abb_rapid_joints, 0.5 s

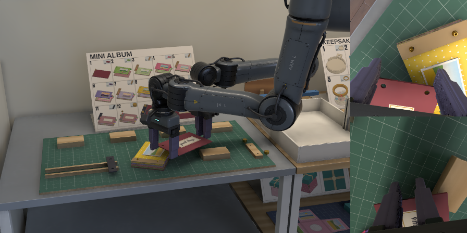R joints -4 2 -33 100 -5 -96 -20, 339 -38 59, -1 0 -100, -85 52 1, 22. L joints 4 -3 -12 91 -23 -95 -86, 435 117 62, 0 0 -100, 85 -52 0, 76. Torso joints 662. Base. Camera 80 1380 702, 23 -90 -37, -97 -24 -1
T_ROB_R: MoveAbsJ [-4.3,1.8,-32.8,100.1,-5.4,-96.2,-20.2], vmax, fine, tool0;
T_ROB_R: g_MoveTo 22.0;
T_ROB_L: MoveAbsJ [3.6,-2.8,-12.3,91.1,-22.6,-95.4,-86.4], vmax, fine, tool0;
T_ROB_L: g_MoveTo 76.2;
Set_torso [661.9];
Set_base [0.0,0.0,0.0];

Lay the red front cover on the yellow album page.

T_ROB_R: MoveAbsJ [13.3,-6.1,-22.3,76.9,-19.4,-91.8,-44.5], vmax, fine, tool0;
T_ROB_R: g_MoveTo 21.8;
T_ROB_L: MoveAbsJ [8.9,-2.2,-11.2,84.2,-11.0,-93.3,-70.9], vmax, fine, tool0;
T_ROB_L: g_MoveTo 75.9;
